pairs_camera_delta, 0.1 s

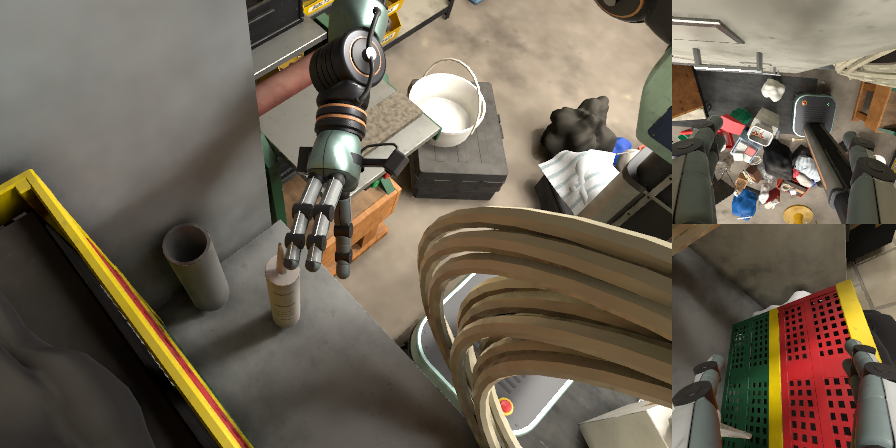R -12 43 557, -11 99 -13, -28 -16 -95, 126, tips 0 -75 146, 12 74 147, -12 74 147. L 535 302 402, -5 46 89, -67 -67 31, 126, tips 0 75 145, 12 -74 147, -12 -74 147. Camera 1675, 6 -46 -89

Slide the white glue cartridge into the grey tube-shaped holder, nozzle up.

R: position x=+2 y=+4 z=+3 rotation rx=-8.9 ry=+10.7 rz=+1.7 thumb thumb_x=+0 thumb_y=+0 thumb_z=+0 index index_x=+0 index_y=+0 index_z=+0 middle middle_x=+0 middle_y=+0 middle_z=+0 | L: position x=+0 y=+0 z=+0
